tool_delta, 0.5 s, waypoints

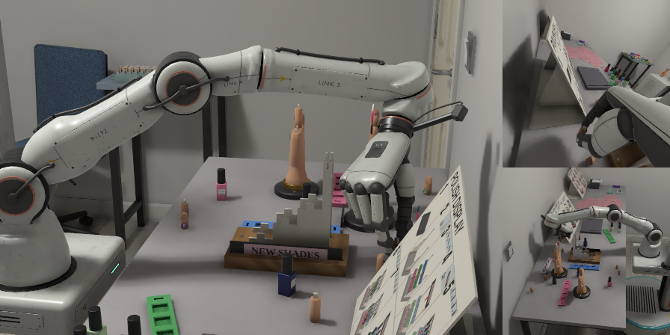R 250 533 1113, 19 96 -19, -73 1 -68, 3, tips 22 50 176, 22 84 178, 10 64 89, -14 61 80, -31 60 72. Base. Camera 627, 0 33 94, 100 1 0

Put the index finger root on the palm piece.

R464466396509500466497t501509498i502490497m500499500r500500500l501500500 B500500500
